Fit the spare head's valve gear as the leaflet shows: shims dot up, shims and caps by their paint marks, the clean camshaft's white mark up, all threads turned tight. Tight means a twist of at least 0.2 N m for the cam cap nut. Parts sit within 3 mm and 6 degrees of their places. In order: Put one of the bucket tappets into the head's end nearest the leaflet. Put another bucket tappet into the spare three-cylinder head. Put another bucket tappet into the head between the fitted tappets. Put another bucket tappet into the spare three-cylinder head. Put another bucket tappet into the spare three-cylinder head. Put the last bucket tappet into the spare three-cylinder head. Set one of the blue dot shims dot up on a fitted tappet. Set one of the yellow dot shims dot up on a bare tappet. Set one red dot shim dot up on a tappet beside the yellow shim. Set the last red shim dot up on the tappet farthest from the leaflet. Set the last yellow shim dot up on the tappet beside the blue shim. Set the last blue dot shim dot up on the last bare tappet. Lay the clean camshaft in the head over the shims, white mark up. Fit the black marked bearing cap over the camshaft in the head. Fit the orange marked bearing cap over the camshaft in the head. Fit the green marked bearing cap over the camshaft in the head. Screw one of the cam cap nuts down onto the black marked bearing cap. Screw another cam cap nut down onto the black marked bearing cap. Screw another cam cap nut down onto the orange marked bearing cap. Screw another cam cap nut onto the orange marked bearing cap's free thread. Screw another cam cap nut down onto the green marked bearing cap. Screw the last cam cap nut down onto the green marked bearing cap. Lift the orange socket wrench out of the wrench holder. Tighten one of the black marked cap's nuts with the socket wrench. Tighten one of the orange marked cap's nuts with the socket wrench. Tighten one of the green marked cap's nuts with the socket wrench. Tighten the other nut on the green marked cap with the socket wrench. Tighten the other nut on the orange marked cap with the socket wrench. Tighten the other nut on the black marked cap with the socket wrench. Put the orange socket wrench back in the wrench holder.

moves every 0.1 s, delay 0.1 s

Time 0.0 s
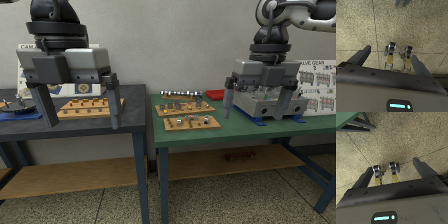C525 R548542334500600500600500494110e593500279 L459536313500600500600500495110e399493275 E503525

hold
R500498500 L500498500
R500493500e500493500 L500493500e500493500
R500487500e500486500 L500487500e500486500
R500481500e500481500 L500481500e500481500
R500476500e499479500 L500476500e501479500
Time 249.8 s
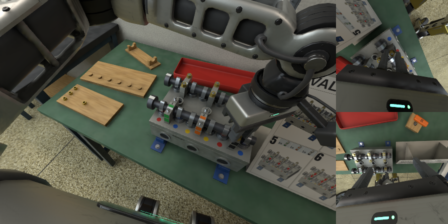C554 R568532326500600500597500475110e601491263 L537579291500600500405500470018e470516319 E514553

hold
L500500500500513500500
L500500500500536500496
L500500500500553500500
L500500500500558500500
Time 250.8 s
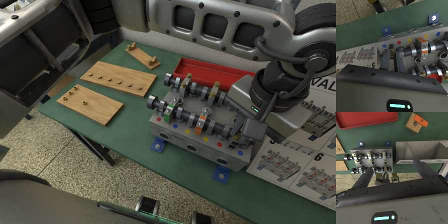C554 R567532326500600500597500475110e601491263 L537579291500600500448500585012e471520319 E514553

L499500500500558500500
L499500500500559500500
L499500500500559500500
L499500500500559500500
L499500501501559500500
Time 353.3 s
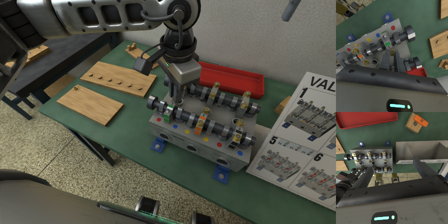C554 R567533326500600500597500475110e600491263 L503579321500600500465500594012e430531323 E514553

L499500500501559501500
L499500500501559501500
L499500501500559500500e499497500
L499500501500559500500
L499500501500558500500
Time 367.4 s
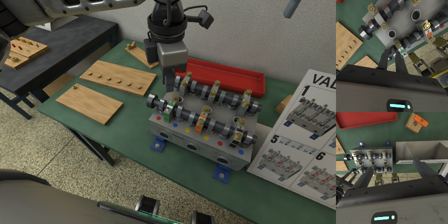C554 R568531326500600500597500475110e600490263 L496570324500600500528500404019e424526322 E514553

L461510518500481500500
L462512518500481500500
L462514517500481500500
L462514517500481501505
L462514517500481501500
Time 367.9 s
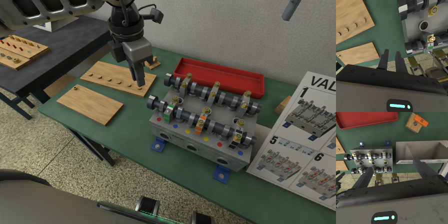C554 R568532326500600500597500475110e600491263 L475575333501600500559500419019e406530314 E514553

L462514517500481500500
L463514517500481500500
L463515517500482500500
L463515517500481500500
L462514517500481500500
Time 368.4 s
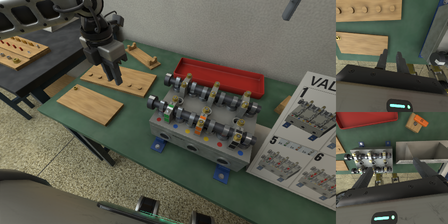C554 R568532326500600500597500475110e600491263 L455583342500600500584500445024e394532304 E514553

L462514517500481500500
L462514517500481501500e489499488
L463514517501481501500e492498491
L463514517501481500500
L462515517500481500500
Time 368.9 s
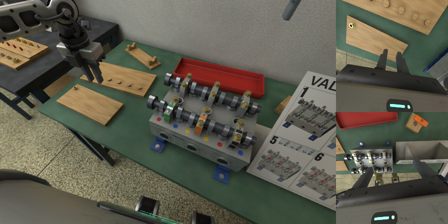C554 R568532326500600500597500475110e600490263 L434591352500600500598500478024e387533297 E514553

L462515517500482500500
L463514517500482500500
L463514517500481500500
L463514517501481501500
L465514516501482501500
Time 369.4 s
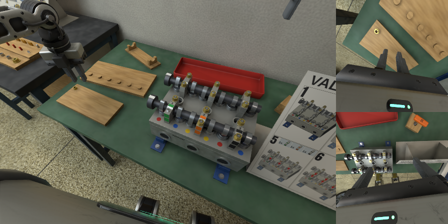C554 R567532326500600500597500475110e600490263 L414598361501600500599500514024e385535295 E514553

L471511513500486500500
L479508510500491500500
L489504505
L497501502
hold
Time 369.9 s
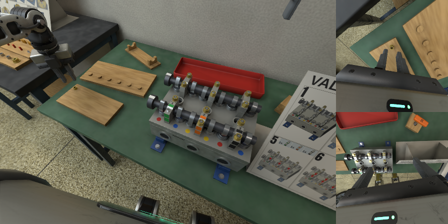C554 R568532326500600500597500475110e600490263 L401604367500600500594500535024e387536297 E514553

L500500500
L500501500
L500510500
L500518500500501500500
L500520500
L500516500500501500500
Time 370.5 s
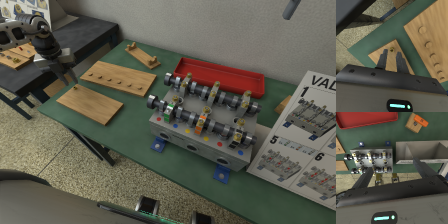C554 R568532326500600500597500475110e600490263 L400609367500600500594500534024e388538298 E514553

L500513499
L500511500
L500507500
hold
hold
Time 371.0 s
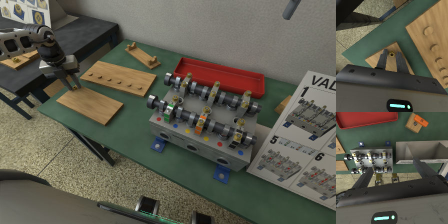C554 R568532326500600500597500475110e600490263 L400614367500600500594500533024e389540299 E514553

L500499500500500500475
hold
hold
L500500500
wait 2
L502487499500495500500
L506474496500487500500
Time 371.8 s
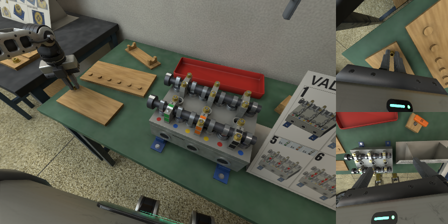C554 R568532326500600500597500475110e600490263 L400614367500600500594500533012e389540299 E514553

L517466490500475500500
L528465484500464500500
L536469479500458500500e492488491
L541474476500456499500e495489495
L544479475499456499500
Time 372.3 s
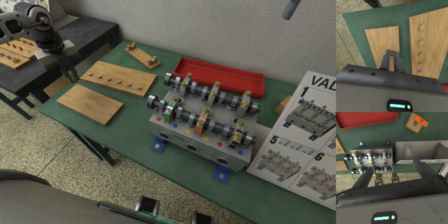C554 R567532326500600500597500475110e600490263 L411598361499600501566500575012e384535294 E514553

L545483474499456499500
L545484474500456500500
L545484474500456500500
L546484474499456499500
L546485475499456499500
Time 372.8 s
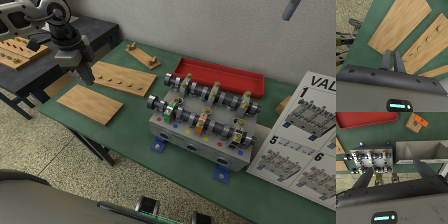C554 R568532326500600500597500475110e600491263 L435588347499600501491499600012e385533295 E514553

L545485475500456499500
L545484474500455500500
L545484474499455500500e521494522
L545485474500456500500
L545485474500456500500
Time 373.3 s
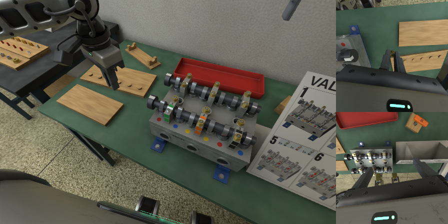C554 R568532326500600500597500475110e600490263 L460580333500600500422500562012e394531305 E514553

L546485474500455499500
L546485474500455499500
L545487474499456499500
L544491475499457499500
L541496476500460500500e541491516
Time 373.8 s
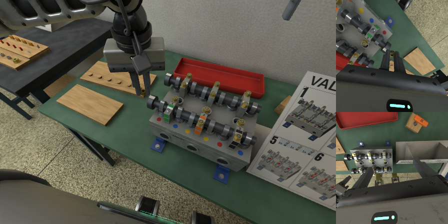C554 R567532326500600500597500475110e600490263 L484572319500600500401500486012e413528318 E514553

L530504483500472500500e530495510
L517511491500484499500
L506510497
L501503499500498500500
L500500500500499500500
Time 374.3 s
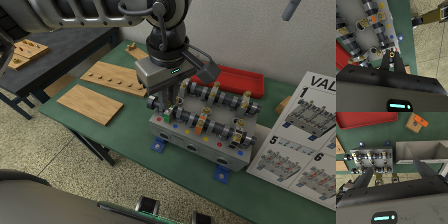C554 R568532326500600500597500475110e600491263 L498574311500600500417500445012e427527322 E514553

L500500500
hold
L500502500
L500504500
L500504500
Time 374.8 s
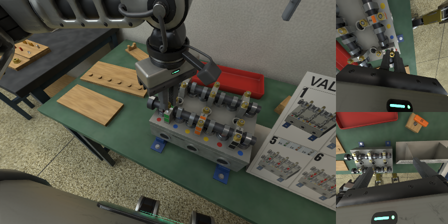C554 R567532326500600500597500475110e600491263 L498574311500600500417500444012e427527322 E514553

L499504500
L499505500
L500505500
L500504500
L500504500
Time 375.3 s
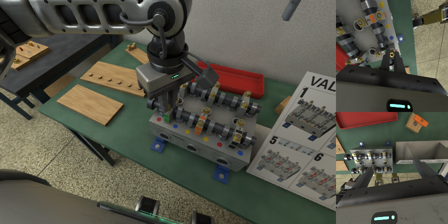C554 R568532326500600500597500475110e601491263 L498577311500600500417500444012e426528322 E514553

L500503500
hold
hold
L500500500500524501500
L500500500500549501500
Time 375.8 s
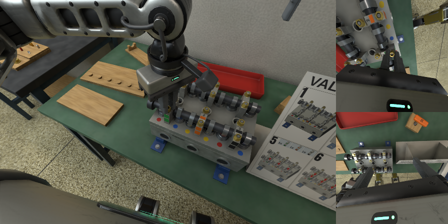C554 R568532326500600500597500475110e600491263 L498578311500600500417500444012e426529322 E514553

L500500500500559500500
L500500501500559500500
L500500501500559500500
L500500501500559500500
L500500501500559500500e499498500
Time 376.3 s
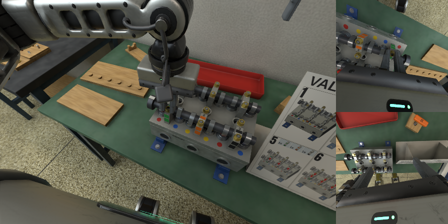C554 R568532326500600500597500475110e600491263 L498578311499600500409500541012e427530322 E514553

L500500500500559500500
L500500500500559500500
L500500500500560500500
L500500500500560500500
L500500500500559500500
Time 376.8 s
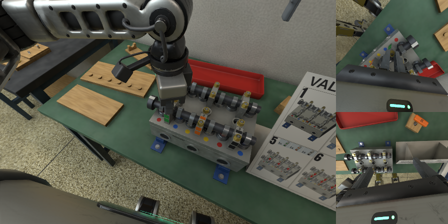C554 R567533326500600500597500475110e601491263 L498578311500600500495500600012e427531322 E514553

L500500500500559500500
L500500500500559500500
L500500500500559500500
L500500500500560500500
L500500499500560500500
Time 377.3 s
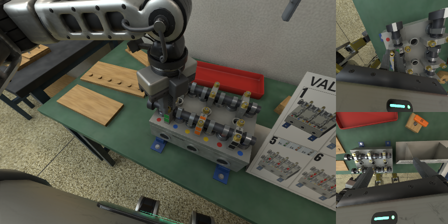C554 R568533326500600500597500475110e600491263 L498578311500600500587500550012e427532322 E514553

L500500499500559500500e500497500
L500500499500559501500
L500500499500560501500
L500500499500560500500
L499500499500559500500
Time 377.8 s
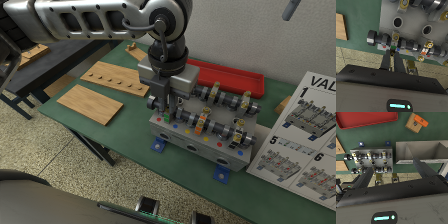C554 R568532326500600500597500475110e600491263 L498578311500600500584500445012e427532322 E514553

L499500500500559500500
L499500500500555501500
L499500500500535501500
L499500500500514500510
L499500500500502500507
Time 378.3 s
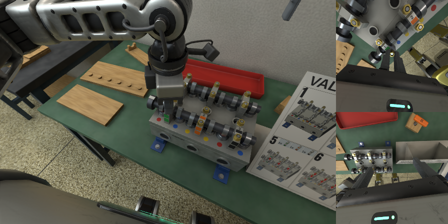C554 R567532326500600500597500475110e600491263 L498578311500600500504500400012e427533322 E514553

hold
hold
L500500500500496500500
L500500500500476500500
L500500500500454500500
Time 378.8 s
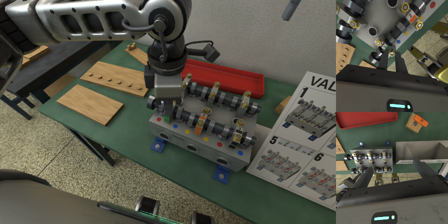C554 R567532326500600500597500475110e600491263 L498578311500600500504500400019e427533322 E514553

L500500500500444500500e501496500
L500500500500442500500
L500500500500441500500
L500500500500441500500
L500500500500441500500
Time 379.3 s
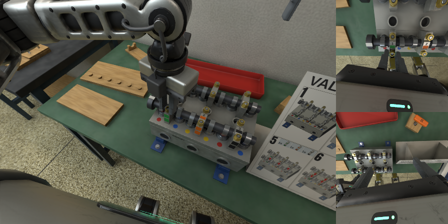C554 R568532326500600500597500475110e600491263 L498578311500600500585500447019e427532322 E514553

L500499500500441500500
L500500500500441500500
L500500500500442499500
L500500500500442499500e498495500
L500500500500441500500
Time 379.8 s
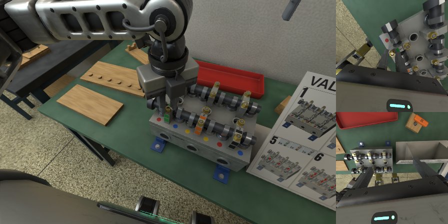C554 R568532326500600500597500475110e600490263 L498578311500600500586500551019e427532322 E514553

L500500500500441500500
L500500500500441500500
L500500500500441500500
L500500500500441500500
L500500500500441500500
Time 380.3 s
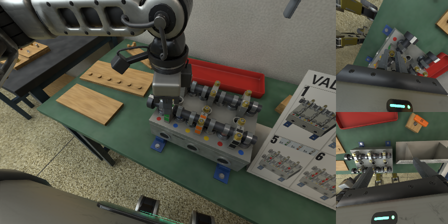C554 R568531326500600500597500475110e600490263 L498577311500600500494500600019e427529322 E514553

L500500500500441500500
L500500500500442500500
L500500500500442500500
L500500500500441500500
L500500500500441500500
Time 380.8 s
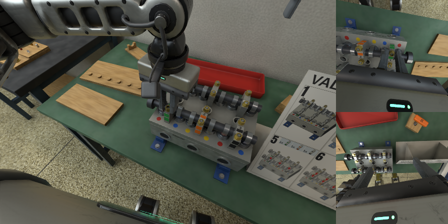C554 R567531326500600500597500475110e600490263 L498577311500600500409500541019e427529322 E514553

L500500500500441500500
L500500500500445500500
L500500500500466500500
L500500500500488500500
L500500500500498500500
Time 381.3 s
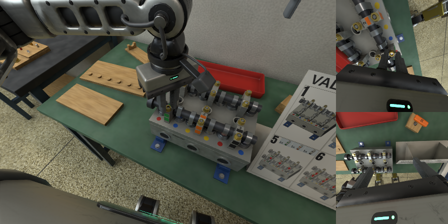C554 R568531326500600500597500475110e600490263 L498577311500600500413500450019e427529322 E514553

hold
L500500500500500500489
hold
hold
hold
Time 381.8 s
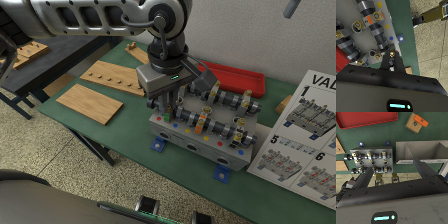C554 R567531326500600500597500475110e600490263 L498577311500600500414500448012e426529322 E514553

L500500500500504500500
L500500500500524500500
L500500500500546500500
L500500500500557500500
L500500500500559500500
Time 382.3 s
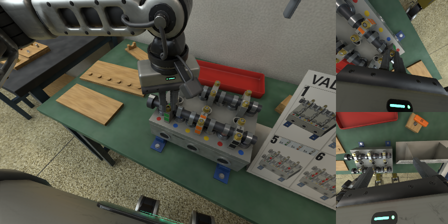C554 R568531326500600500597500475110e600490263 L498577311500600500400500492012e427530322 E514553

L500500500500559500500
L500500500500558500500
L500500500500558500500
L500500500500559500500
L500500500500559500500e500498500
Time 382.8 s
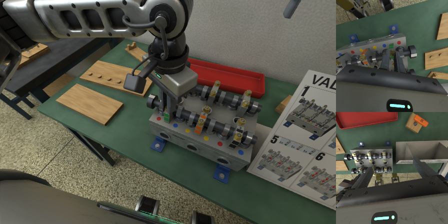C554 R568531326500600500597500475110e600490263 L498577311500600500446500584012e427531322 E514553

L499500500500559500500
L499500500500559500500
L500500500500559500500
L500500500500559500500
L500500500500559500500
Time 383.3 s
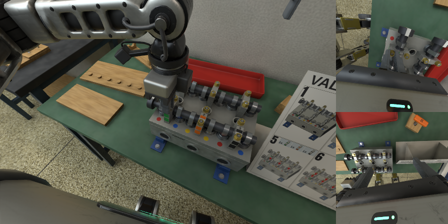C554 R567532326500600500597500475110e600490263 L498578311500600500550500586012e427532322 E514553

L500500500500558500500
L500500500500558500500
L500500500500559500500
L500500500500559500500
L500500500500559500500
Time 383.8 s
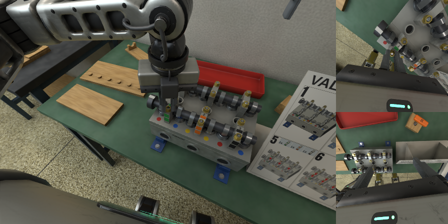C554 R568532326500600500597500475110e600490263 L498578311500600500600500495012e427533322 E514553

L500500500500559500500
L500500500500559500500e500497500
L500500500500559500500
L500500500500559500500
L500500500500554500500
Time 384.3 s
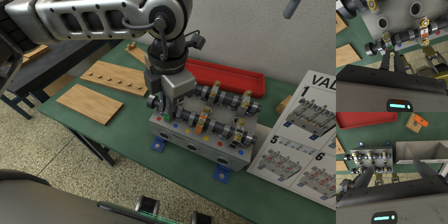C554 R568532326500600500597500475110e600490263 L498578311500600500542500409012e427532322 E514553

L500500500500534500500
L500500500500513500510
L500500500500502500507
hold
hold
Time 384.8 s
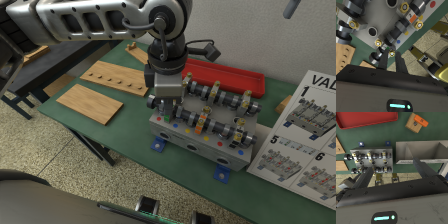C554 R568532326500600500597500475110e600490263 L498578311500600500501500400019e427533322 E514553

L500500500500496500500
L500500500500476500500
L500500500500454500500
L500500500500444500500
L500499500500442500500
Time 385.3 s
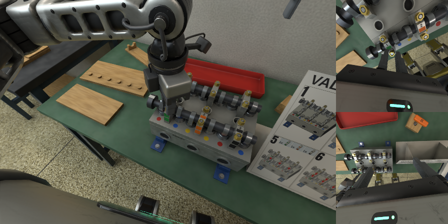C554 R567532326500600500597500475110e600490263 L498578311500600500545500411019e427533322 E514553

L500499500500441500500
L500500500500441500500e500496500
L500500500500441500500
L500500500500441500500
L500501500500441500500
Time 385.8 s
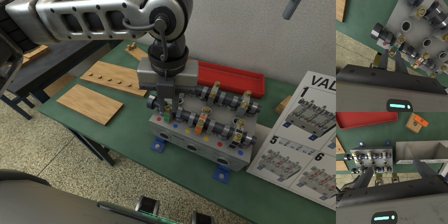C554 R567532326500600500597500475110e600490263 L498578311500600500600500499019e427532322 E514553

L500500500500441500500
L500500500500441500500
L500500500500442500500
L500500500500442500500e500496500
L500500500500441500500
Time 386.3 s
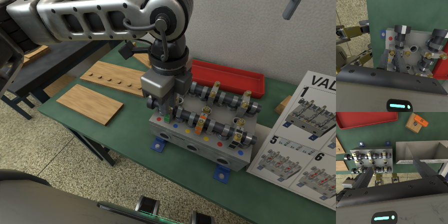C554 R568532326500600500597500475110e600490263 L498578311499600500547500588019e427533322 E514553

L500500500500441500500
L500500500500441500500
L500500500501441500500
L499500500501441500500
Re499500500 L500500500500442500500e498496500
